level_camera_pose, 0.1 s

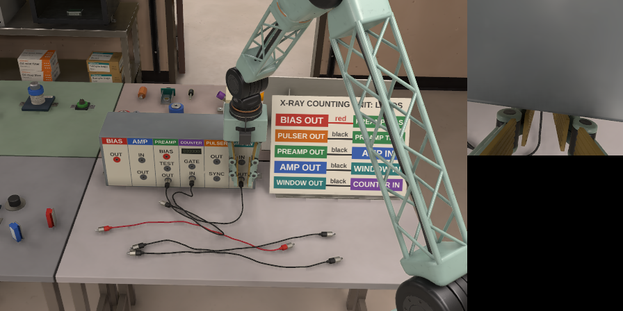R 47 1015 1299, 0 100 5, 100 0 -1, 27. Camera 1087, 1 58 81, 100 -2 0
R512754575500600505600500499027

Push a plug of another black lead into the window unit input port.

R518750569500600505600500497027
